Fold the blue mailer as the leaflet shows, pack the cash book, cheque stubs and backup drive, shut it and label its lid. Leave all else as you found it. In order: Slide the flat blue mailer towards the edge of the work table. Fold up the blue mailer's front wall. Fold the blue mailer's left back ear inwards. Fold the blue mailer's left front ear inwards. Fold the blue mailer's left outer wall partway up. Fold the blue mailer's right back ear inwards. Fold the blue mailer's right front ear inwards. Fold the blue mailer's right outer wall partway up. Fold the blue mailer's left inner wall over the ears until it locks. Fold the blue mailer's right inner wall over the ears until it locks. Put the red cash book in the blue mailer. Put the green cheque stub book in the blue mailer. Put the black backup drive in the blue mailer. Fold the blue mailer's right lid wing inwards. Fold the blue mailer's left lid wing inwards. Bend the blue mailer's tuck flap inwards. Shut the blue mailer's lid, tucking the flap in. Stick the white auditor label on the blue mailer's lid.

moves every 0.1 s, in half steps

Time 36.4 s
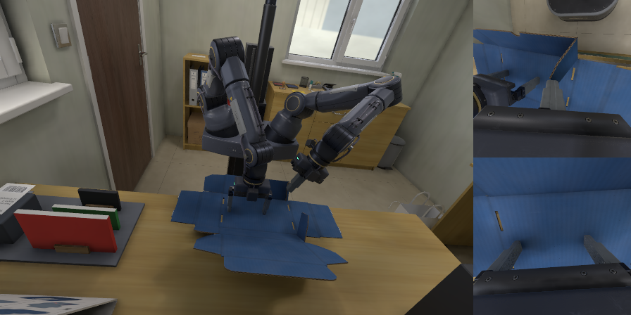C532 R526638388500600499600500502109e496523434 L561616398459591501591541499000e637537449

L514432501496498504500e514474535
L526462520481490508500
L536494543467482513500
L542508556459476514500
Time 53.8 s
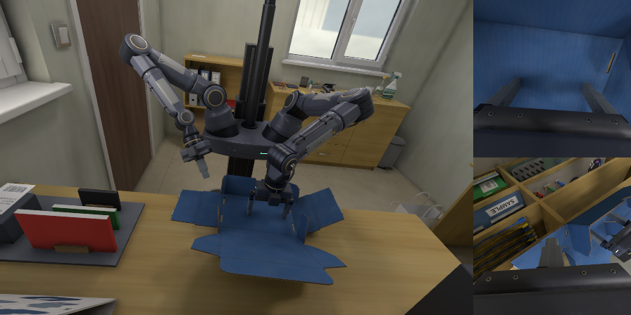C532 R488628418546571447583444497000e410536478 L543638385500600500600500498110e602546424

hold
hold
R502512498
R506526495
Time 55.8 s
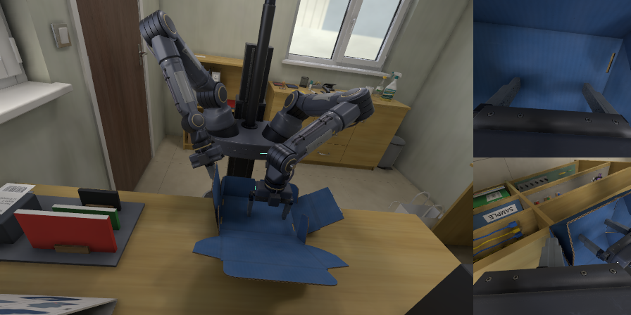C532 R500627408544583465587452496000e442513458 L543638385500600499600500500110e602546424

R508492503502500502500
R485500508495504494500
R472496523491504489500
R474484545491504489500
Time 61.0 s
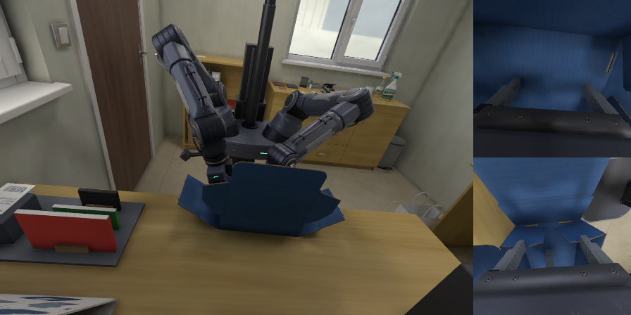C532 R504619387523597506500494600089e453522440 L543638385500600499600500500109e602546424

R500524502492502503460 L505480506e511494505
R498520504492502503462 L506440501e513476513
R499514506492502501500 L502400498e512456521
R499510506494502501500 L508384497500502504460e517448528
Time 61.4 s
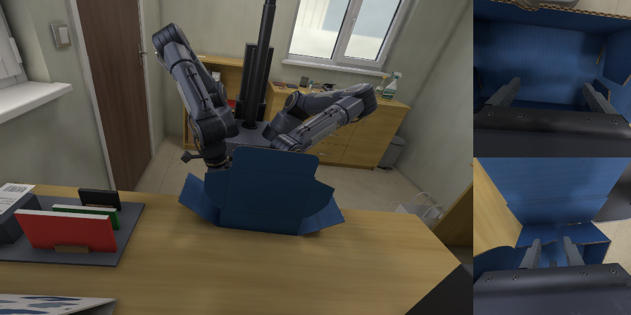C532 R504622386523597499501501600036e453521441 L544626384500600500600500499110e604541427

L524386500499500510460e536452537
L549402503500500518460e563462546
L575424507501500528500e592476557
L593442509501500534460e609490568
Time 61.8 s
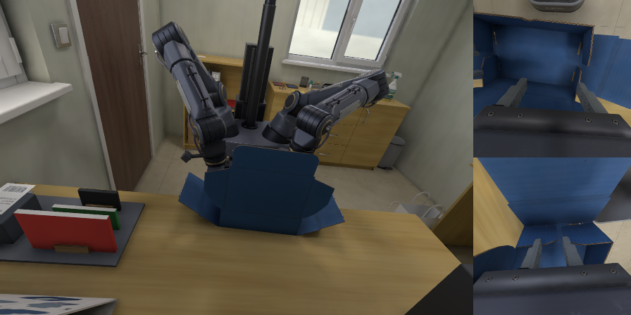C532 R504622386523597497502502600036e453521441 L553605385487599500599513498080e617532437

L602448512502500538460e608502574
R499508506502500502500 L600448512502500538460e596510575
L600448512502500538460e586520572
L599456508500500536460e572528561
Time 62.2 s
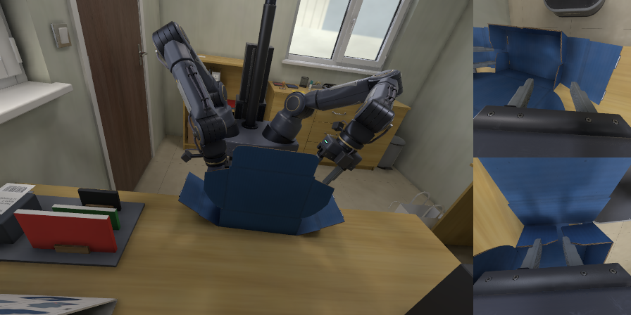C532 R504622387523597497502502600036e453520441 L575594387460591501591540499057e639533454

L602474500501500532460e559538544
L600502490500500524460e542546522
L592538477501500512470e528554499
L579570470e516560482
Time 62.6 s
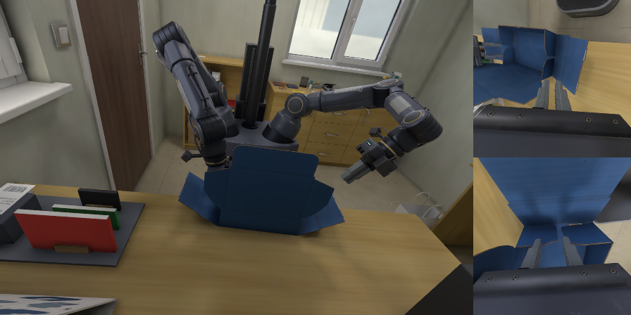C532 R504622387523597497502502600036e453520441 L597594384444583501583556499003e649542460

L550594475e510560475
L525600485e508556481
L503582494e507546487
L494556499e503530492
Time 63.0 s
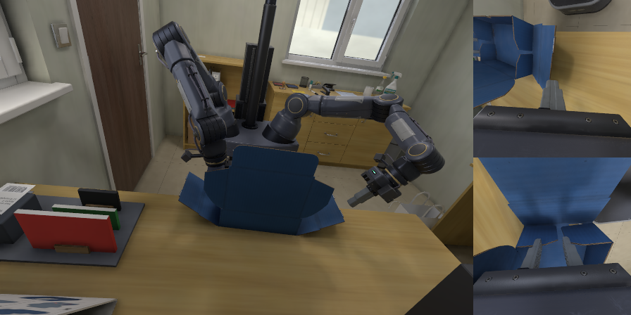C532 R504622387523597498502502600036e453520441 L604613380444583501583556499000e651554456

L494526503
L496506502
hold
hold
hold
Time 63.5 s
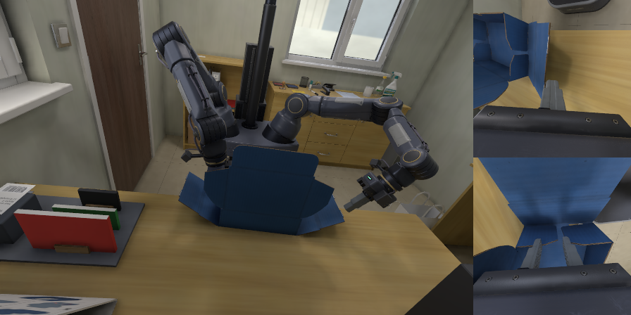C532 R504622387523597498502502600036e453520441 L604617380444583501583556499000e651556456

hold
hold
L498498502
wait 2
R500508504498500500500
R500510504494500501500
R498510504492500501500
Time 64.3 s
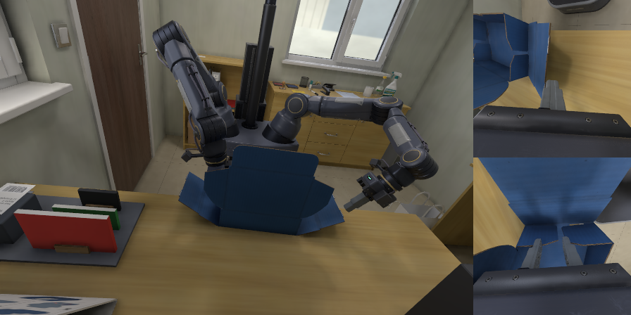C532 R504622387523597495502505600035e453520442 L604617380444583501583556499000e651556456

R498510504492498501500
hold
hold
R499508506502500502500 L504512502498502500500
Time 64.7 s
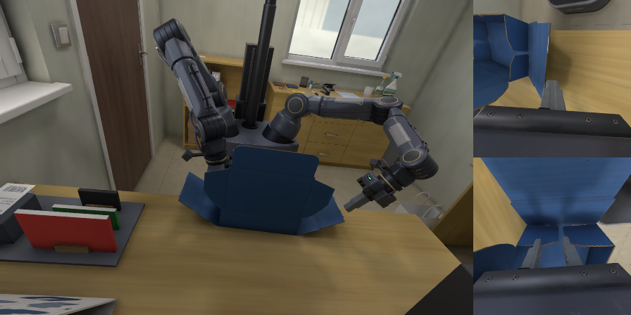C532 R504622386523597491502509600035e453519443 L604617380444583501583556499000e651556456

L508526503498502502500
L498538504500502502500
L482538504500504502500
L468516503
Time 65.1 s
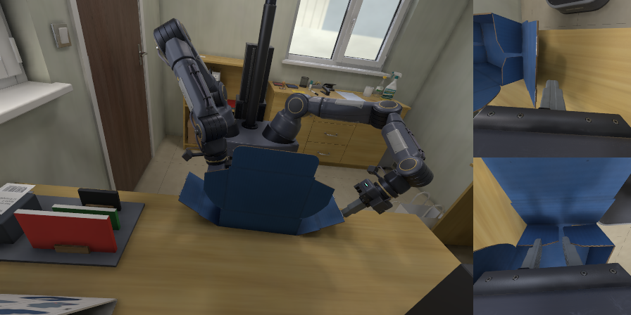C532 R504622386522597491502509600035e453518443 L603624381443582502582557497000e652560455

L460488504
L460464504499500494500
L466454503499500490500
L466454501499500488500e483462492
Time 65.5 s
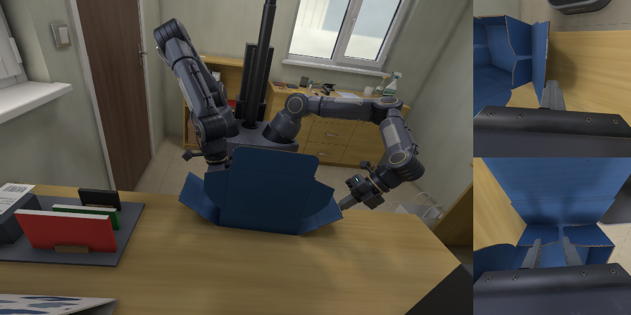C532 R504622386522597491502509600035e453518443 L595619381446584502584554496000e649554453

L462456502499500486510e481464492
L456460502499500486500
L456464502499500486518
L452468503495500486500
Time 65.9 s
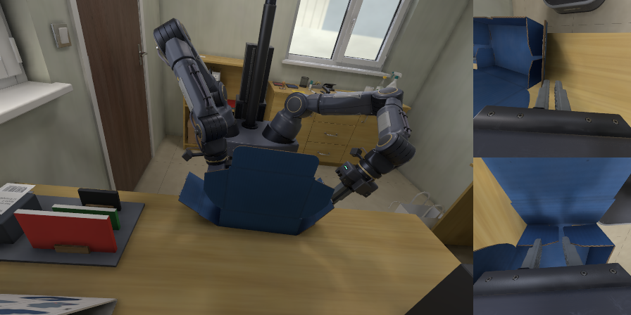C532 R504622386522597491502509600035e453518443 L586610381455589501589545496016e644545451

L450472503488500485517
L448478501484498485500
L446482499482498484524
L448490499480498480500
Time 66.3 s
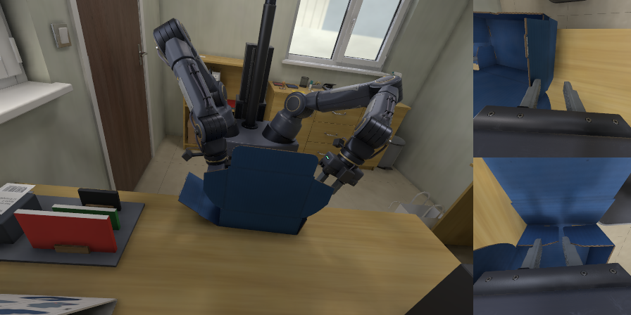C532 R504622386522597491502509600035e453518443 L576606381466594491594534493047e638536451

L446496499475496474519e457454492
L454508499469492469500e447450491
L460518498462490466500e433446489
L466530499461490472500e434458484
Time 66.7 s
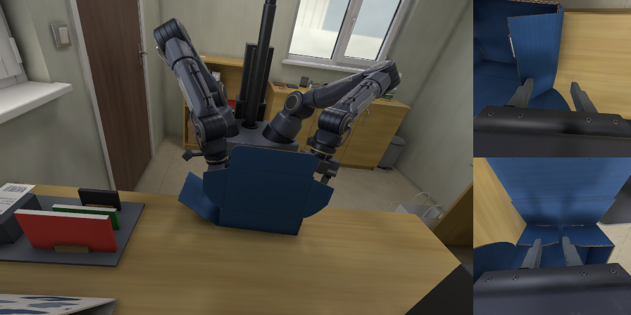C532 R504622387522597491502509600035e454518443 L566607380488594469599510493066e626525449

L468538501464492479500e442478480
L476546502475496490500
L480552502488498497500
L488542501496500500500
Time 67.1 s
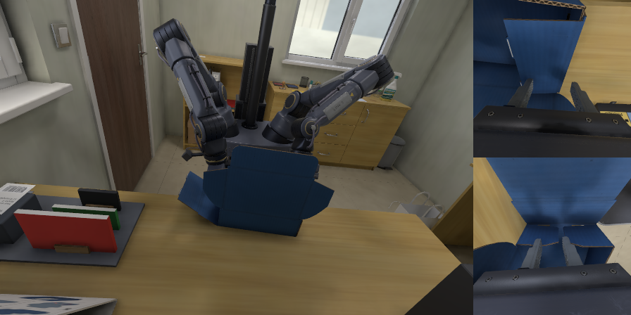C532 R504622387522597491502509600035e453519443 L560617380498587450600500496066e617523444

L494528503
L498522502500500500500
L500522502500500500496
L502520502
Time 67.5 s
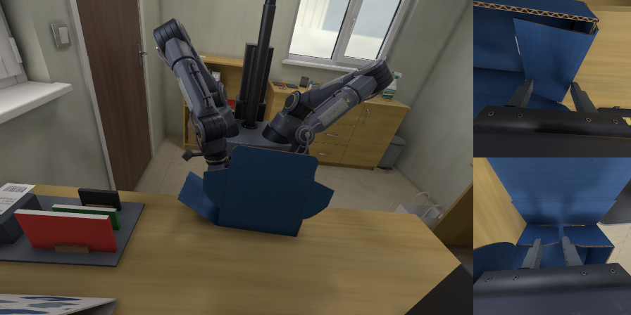C532 R504622387522597491502509600035e453519443 L559622380497586450600501496066e616526441

L504520502500500500491
L504520502
L504520502502500498493
L506520501
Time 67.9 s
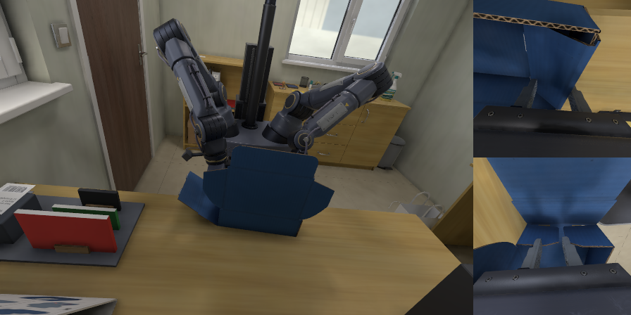C532 R504622387522597490502509600035e453519443 L560626380498586450600500496051e616528439

L504522502500500500490
L506522501
L504520502500500500490
L512514501500500500490
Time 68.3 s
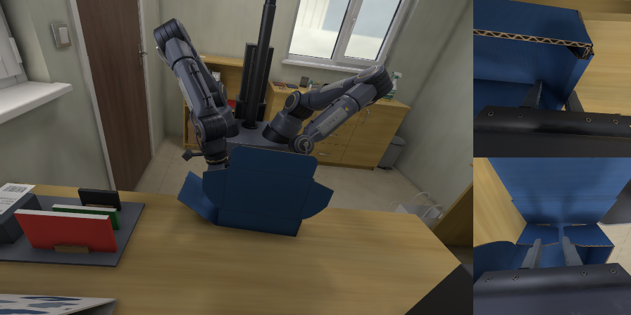C532 R504622387522597490502509600035e453519443 L562630380497586450600500495033e617530438

L514510501500500500490
L518506500500498498490
L516504500500498498490
L516504500502498498490
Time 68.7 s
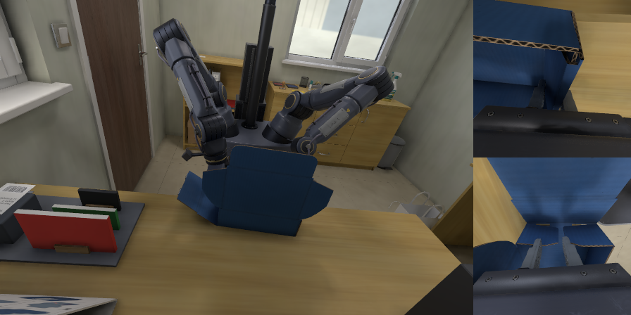C532 R504622387523597491502509600035e453519443 L563631380496586450600502495021e618530439

L514504501502498496490
L510506501501496494491
L508506501501496494492
L508506501502498496493
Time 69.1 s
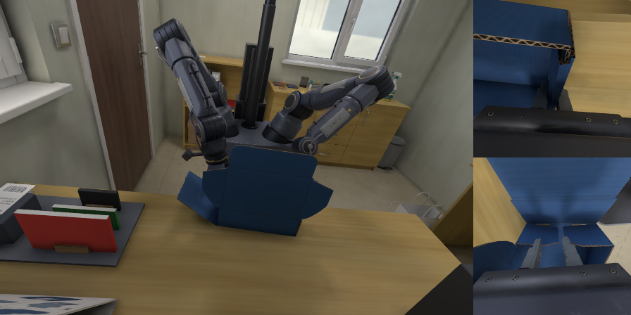C532 R504622387523597491502509600035e453519443 L564631380496586450600502495013e619530439

L504506502500498498495
L504504502500498498495
L504506502502498498495
hold
hold
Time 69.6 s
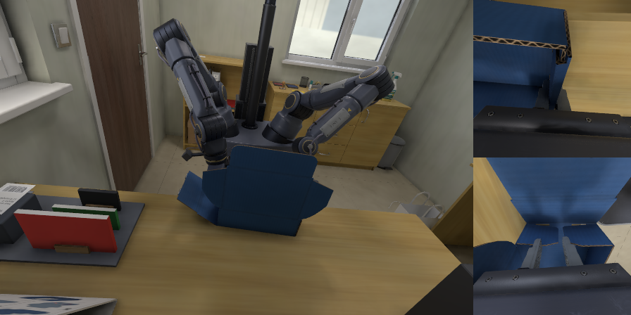C532 R504622387522597491502509600036e453519443 L565631380497586450600500494009e619530439

L504512504496496498508
L503518506490496499500
L503526506490496501500
L503532508
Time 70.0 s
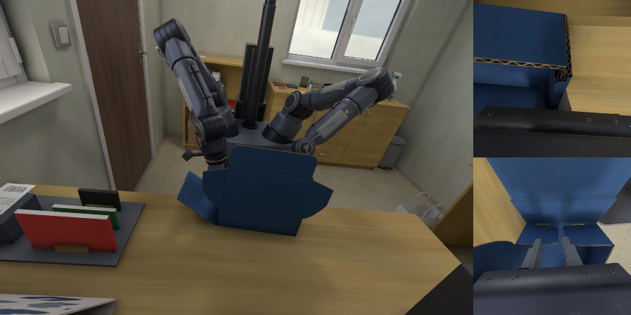C532 R504622387522597491502509600035e453519443 L564633380497584446600500495010e619532438

L502526504498496500508
L502524502
L502526502
L504528502
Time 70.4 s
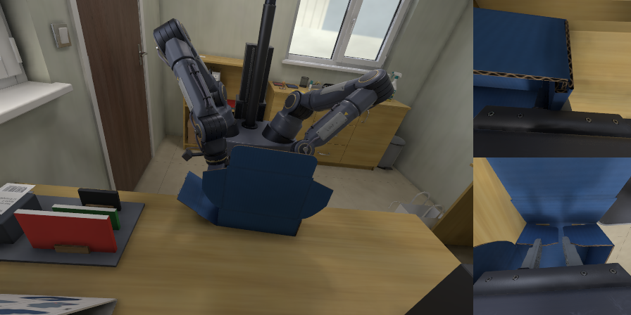C532 R504622387522597491502509600035e454519443 L564635381497585447600500495010e619533437

hold
L504526500
L504518500
L504510500
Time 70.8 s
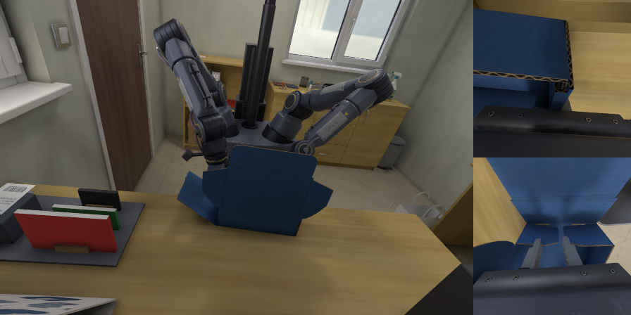C532 R504622387522597491502509600035e454519443 L565635381497585448600500495010e618533437

L502504500
L502498500
L502498500
L502498500
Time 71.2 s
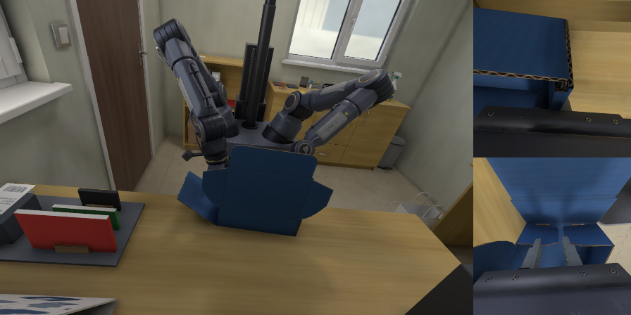C532 R504622387523597491502509600035e453519443 L565635381497585447600501495010e619533438

hold
hold
R498480504502500502465 L502500500496500498490
R494450505504506500500
R474428505515534490500
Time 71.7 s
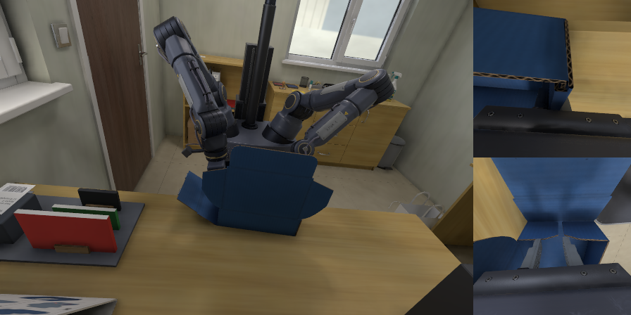C532 R504617387522597491503508600036e453516446 L565634381497584447600500495010e619532438

R451428511530564483500 L502500500498498500500
R437440512540580478500
R431454513544590476500
R429462511546594475500
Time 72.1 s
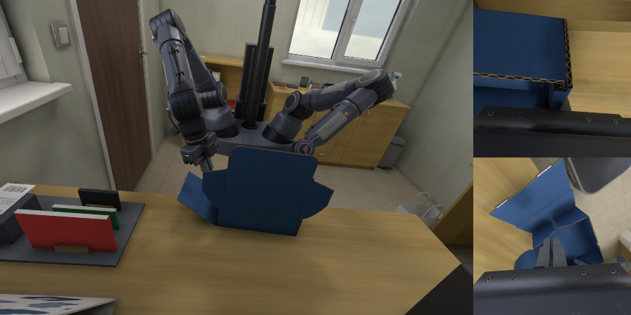C532 R493605389533594500548483586003e447513454 L565634381497585447600500495009e619532438

R427462509546592475500
R426464507544590476500
R422474504542590476500
R421510494530566483500
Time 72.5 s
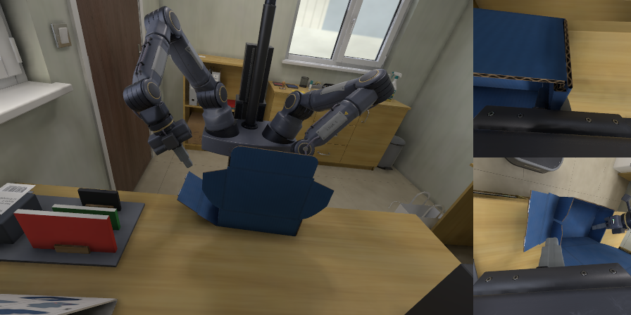C532 R475597390553585500583447517000e441512461 L565634381497585447600500495009e619532438

R424550483519538490500
R446584481510518495500
R475600486504506498500
R497586494
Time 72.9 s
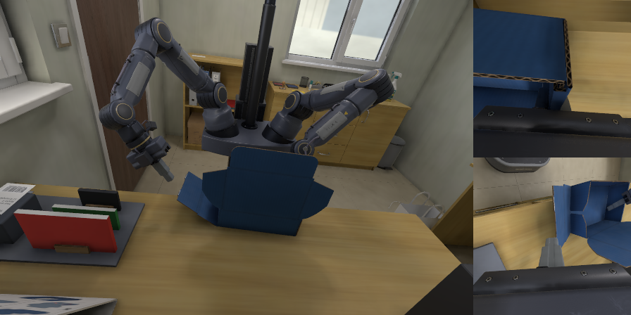C532 R463613387558582498581442496000e435521454 L565634381497585447600500495009e619532438

R506562499
R506534501
hold
hold
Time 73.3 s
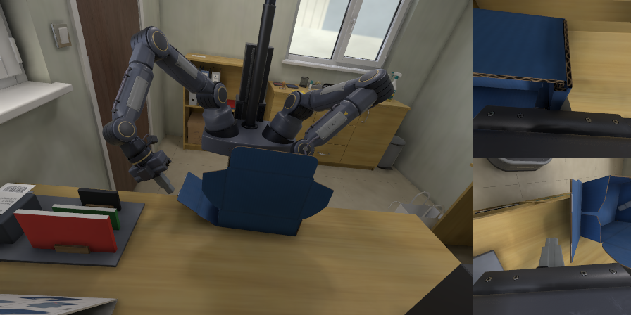C532 R464622387558582498582442496000e434526450 L565634381497585447600500495009e619532438

hold
R502498502
hold
R502496504
hold
R502498502
